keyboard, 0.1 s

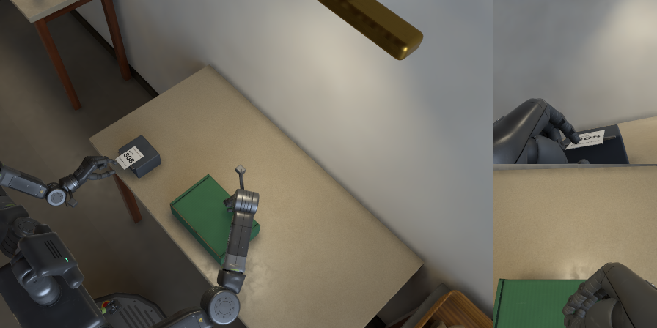R 13 1409 660, -66 73 20, 74 57 34, 0, tips 15 41 124, 22 51 125, 4 50 125, -12 51 121, -28 87 109. L -419 1490 829, 78 51 37, -23 77 -60, 11, tips 15 -29 125, 15 -66 126, 6 -44 75, -10 -40 66, -21 -39 60. Base. Camera 1568, 5 86 50, 100 -6 0

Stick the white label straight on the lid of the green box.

L> d5 w4 x7 thumb 0 -2 0 index 0 2 0
